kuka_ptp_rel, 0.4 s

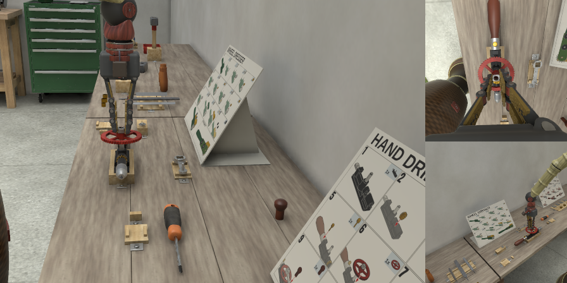R joints -16 6 35 102 0 37 126, 498 131 902, -1 -1 -100, 94 -35 -1, 17. Torso joints 196. Base. Camera 133 -909 1255, 49 80 -34, 86 -51 4

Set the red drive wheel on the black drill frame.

PTP_REL {A1 -0.03, A2 0.59, A3 0.40, A4 -0.18, A5 -0.01, A6 -0.79, A7 0.04}
GRIP(0.0)
